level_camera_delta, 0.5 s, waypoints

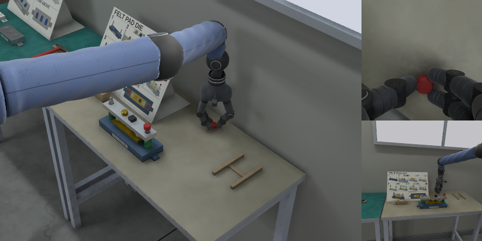R 124 1192 1468, 1 100 -1, -98 1 19, 13, tips 0 -18 177, 15 17 178, -15 19 178. Base. Camera 1221, 0 63 78, 100 0 0

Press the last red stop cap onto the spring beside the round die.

R407437501500472500487t500509497i500494498m500493498 B500500500
